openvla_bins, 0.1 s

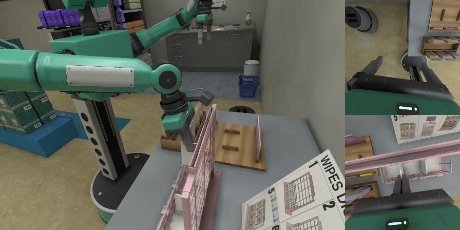R 51 88 514, 33 85 41, -33 51 -79, 2. L 173 -401 976, 9 86 51, -49 48 -72, 110. Base. Camera 562, -9 -86 -51

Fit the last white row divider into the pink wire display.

130 134 131 128 128 128 0 128 128 128 128 128 128 255 128 128 128
